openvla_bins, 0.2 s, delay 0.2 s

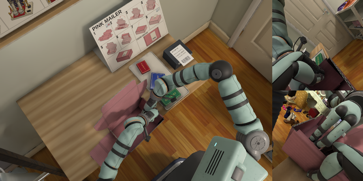R 68 108 1393, 0 37 93, -74 63 -25, 33, tips 12 16 104, 18 62 106, 3 62 105. L 95 129 1336, 18 19 96, -67 74 -2, 0, tips 12 -33 104, 18 -39 105, 3 -40 104. Base. Camera 2222, 0 -37 -93

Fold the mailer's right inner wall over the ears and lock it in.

128 128 128 128 128 128 96 129 129 128 128 128 128 128 128 128 122 128 115 128 127 129 0 128 128 128 128 128 128 128 128 128 128 128 128
